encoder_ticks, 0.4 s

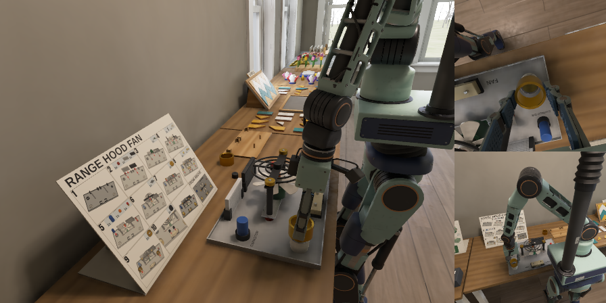R joints -84 43 -15 119 15 18 57, 198 386 87, 11 0 -99, -1 100 0, 56. Torso joints 444. Base. Camera 147 931 535, 35 -83 -44, -93 -37 -5
1096,2533,1873,3407,2217,2250,2702,56,444,0,0,2048

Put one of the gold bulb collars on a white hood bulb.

1104,2538,1880,3408,2220,2240,2697,46,444,0,0,2048
